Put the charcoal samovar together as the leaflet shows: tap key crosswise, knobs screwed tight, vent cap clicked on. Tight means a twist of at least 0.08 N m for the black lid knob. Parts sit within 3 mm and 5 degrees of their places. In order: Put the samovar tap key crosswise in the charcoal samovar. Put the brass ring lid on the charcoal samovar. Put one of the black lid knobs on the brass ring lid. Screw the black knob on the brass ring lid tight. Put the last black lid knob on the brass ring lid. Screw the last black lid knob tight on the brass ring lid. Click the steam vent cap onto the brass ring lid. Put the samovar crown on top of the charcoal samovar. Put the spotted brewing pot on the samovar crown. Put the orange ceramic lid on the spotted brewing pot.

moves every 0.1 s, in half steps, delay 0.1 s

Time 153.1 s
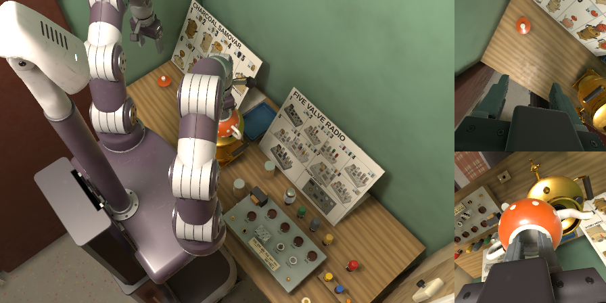C563 R491779427500600499463501593025e484680372 L429793507500600500590500456066e424688455

hold
hold
hold
hold
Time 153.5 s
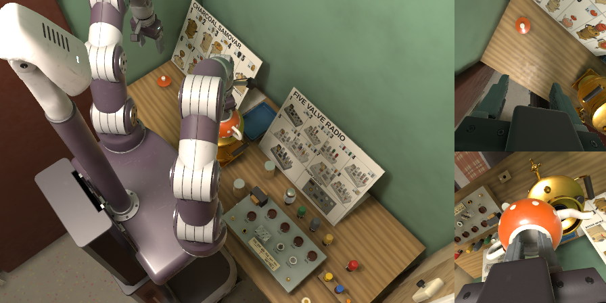C563 R492779427500600499464501593025e484680372 L429793506500600500590500456066e424688455

hold
hold
hold
hold
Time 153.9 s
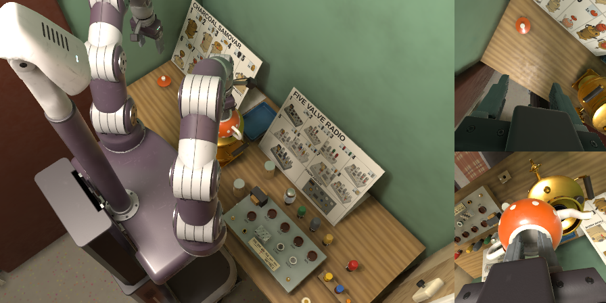C563 R492779427500600499463501593025e484680372 L429793506500600500590500456066e424688455

hold
hold
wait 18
R495500517
R490502539
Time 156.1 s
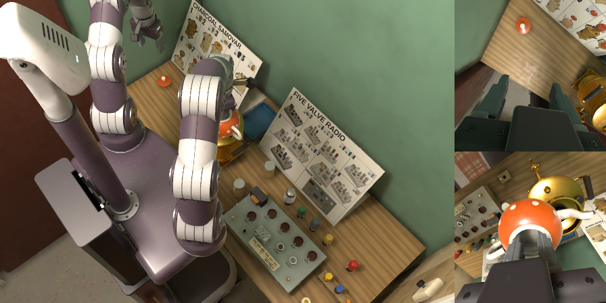C563 R491779427500600499464501593025e484680373 L429793506500600500590500456066e424688455

R488502553
R487504557502500501500
R487504555
R488504545502502501500
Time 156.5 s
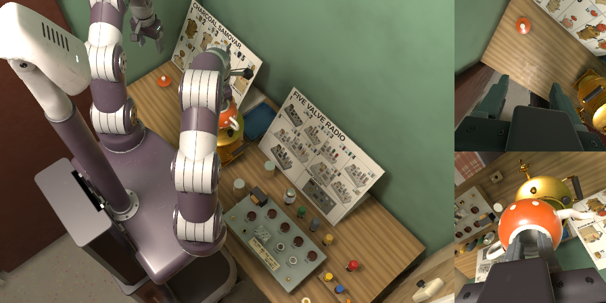C563 R489780439500600499464501593025e484686382 L429793507500600500590500456066e424688455

R493508529
R496512511
R498514501
R499514498
